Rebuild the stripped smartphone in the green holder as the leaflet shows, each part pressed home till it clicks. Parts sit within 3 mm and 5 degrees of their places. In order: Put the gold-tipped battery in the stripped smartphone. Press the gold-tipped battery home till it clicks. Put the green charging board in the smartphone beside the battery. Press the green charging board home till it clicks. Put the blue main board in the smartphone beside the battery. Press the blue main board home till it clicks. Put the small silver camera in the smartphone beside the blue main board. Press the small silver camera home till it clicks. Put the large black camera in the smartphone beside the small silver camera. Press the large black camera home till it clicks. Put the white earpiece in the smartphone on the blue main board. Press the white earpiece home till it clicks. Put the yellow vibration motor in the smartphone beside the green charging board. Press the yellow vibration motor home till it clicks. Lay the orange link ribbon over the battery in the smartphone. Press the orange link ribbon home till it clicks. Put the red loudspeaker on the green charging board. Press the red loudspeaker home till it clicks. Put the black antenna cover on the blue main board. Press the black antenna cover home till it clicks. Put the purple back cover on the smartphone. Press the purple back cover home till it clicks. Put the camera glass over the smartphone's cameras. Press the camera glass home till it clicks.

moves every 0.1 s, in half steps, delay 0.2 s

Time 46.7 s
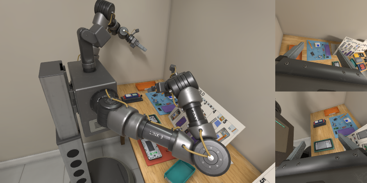C531 R529603427473557577595503531110e555600323 L516585552582556486502472404110e449513512

hold
R500498500 L500498500
R500490500e500492500 L500490500e500490500
R500480500e500480500 L500480500e500480500
R498470500e500470500 L498470500e500470500
R498464500e500462500 L498464500e500462500
R500454500e500454500 L500454500e500456500
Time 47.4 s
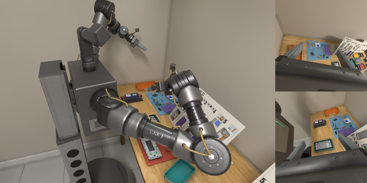C531 R529601427473557577595503531110e555597323 L516583552582556486502472404110e449510512

R500446500e502448502 L500446500e498452498
R500442500e502448502 L500442500e497452495
R498448500e502452502 L500448500e496454497
R500454500e500454502 L500454500e498456500
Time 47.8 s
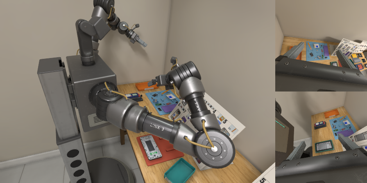C531 R529591427473557577595503531110e555588323 L516573552582556486502472404110e448501511

R500456500e500456500 L500456500e500456500
R500456500e500456500 L500458502e502456500
R500454500e500456500 L500454500e500454500
R500456500e500456500 L500456500e502454502
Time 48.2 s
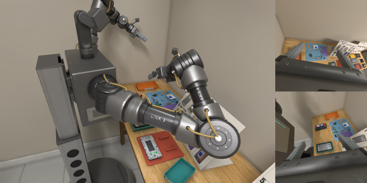C531 R529582427473557577595503531110e555579323 L516564552582556486502472404110e448493511

R500454500e500454500 L498454500e500454500
R500456500e500454500 L498456500e502456500
R500456500e500456500 L500456500e500456500
R500458500e500456500 L500456500e500456502
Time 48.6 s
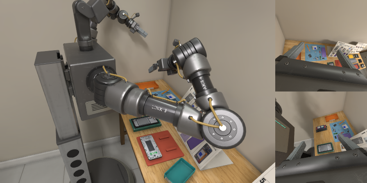C531 R529573427473557577595503531110e555570324 L516555552582556486502472404110e448484511

R498456500e500456500 L500454500e500456500
R498456500e500454500 L500454500e500456500
R500456500e500454500 L500456500e500456500
R500456500e500456500 L500456500e500456502
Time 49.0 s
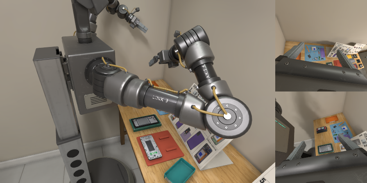C531 R529565427473557577595503531110e555561324 L516547552582556486502472404110e448475511

R500452500e500454500 L500454500e500454500
R500452500e500452500 L500452500e500452500
R500454500e500454500 L498456500e502454502
R500454500e500454500 L498456500e500454502
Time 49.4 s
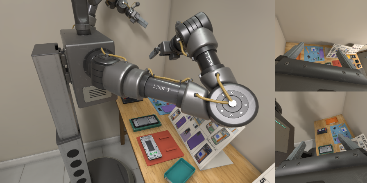C531 R529556427473557577595503531110e555552323 L516538552582556486502472404110e448466511

R500454502e500454500 L500454500e500454500
R500454502e500454500 L500452500e500454500
R498456500e500456500 L500456500e502454500
R498456500e500456500 L500456500e502454502
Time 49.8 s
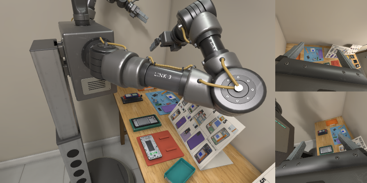C531 R529547427473557577595503531110e555543324 L516529552582556486502472404110e448457511

R500458500e498456498 L500458500e502454502
R500464500e497460495 L500464500e503458505
R500476500e499472496 L500476500e503470505
R500486500 L500486500e502484502
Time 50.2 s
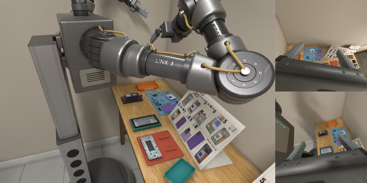C531 R529538427473557577595503531110e555535323 L516520552582556486502472404110e449448512

hold
hold
hold
hold
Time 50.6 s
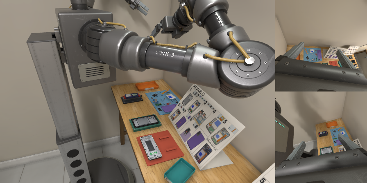C531 R529536427473557577595503531110e555533323 L516518552582556486502472404110e449446512

hold
B499500496
B497500489
B494500479
B492500470
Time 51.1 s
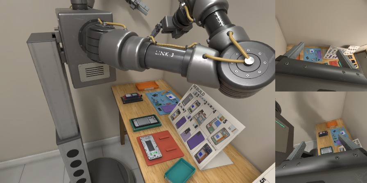C531 R529536426474557578595503530110e553533321 L518518551581556485501472404110e450446512

R497498493 B490500461
L499498496 B487501453
L501498496 B485501446
B483501440
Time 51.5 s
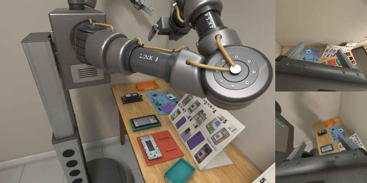C531 R525536413483557580598503519110e538533306 L527518539579556476491472404110e455446507

B482501434
B480501428
B480501425
L498498498 B478502421
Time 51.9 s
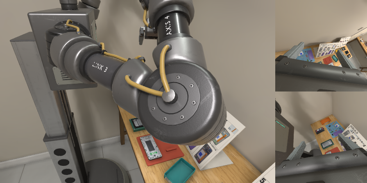C531 R514536392498557582600503500110e507533285 L541518515573556461472472408110e464446497

R498500500 B477502417
B477502417
B478502418
B478502418
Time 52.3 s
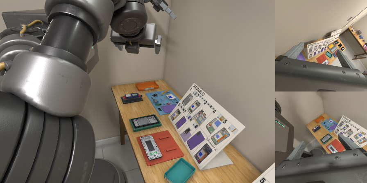C531 R496536369518557580597503476110e462533267 L551518481562556445451472417110e472446483

B478502419
B478502420
L500500502 B479502424
B480502430
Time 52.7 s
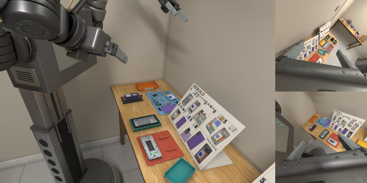C531 R472536351537557573588503453110e415533260 L553518447546556431432472432110e477446468

L500500502 B481501434
B483501441
L503502505 B485501446
B488501453
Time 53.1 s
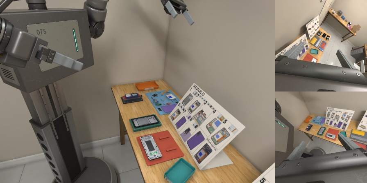C531 R449536341551557565577503437110e376533264 L547518419532556424420473446110e478446455

L502500502 B490501461
R504500501 B492501468
B494501477
L502500502 B496501487
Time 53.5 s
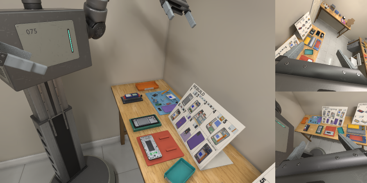C531 R435536338558557558569503428110e352533269 L542518403523556420414472456110e477446447

R504500501 L503502505
hold
R504500501
hold
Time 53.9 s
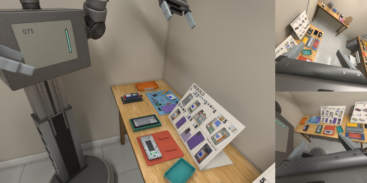C531 R433536337559557556567503426110e348533271 L540518401521556420413472458110e477446445

hold
L498498500
hold
hold
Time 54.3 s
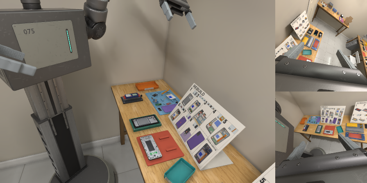C531 R433536337559557557567503426110e349533271 L541518400521556420413472458110e477446445

hold
hold
hold
B500500500
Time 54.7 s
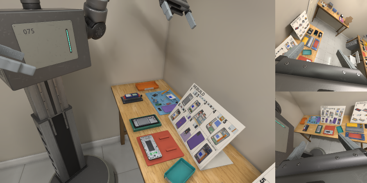C531 R433536337559557556567503426110e349533271 L541518401521556420413472458110e477446445

L502502500500500498500
L511512504501500494500
L523524509504502489500
L536536514508502481500e528518481
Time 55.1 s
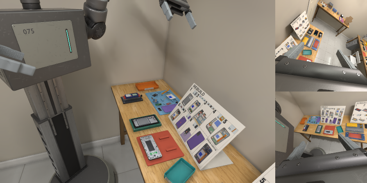C531 R433536337559557557567503426110e349533271 L542519401522556420413474458110e478446445

L545546518512502474500e536524473
L552556523515504468500e543532468
L559568533520504463500e552540466
L566580544525506458500e559550463
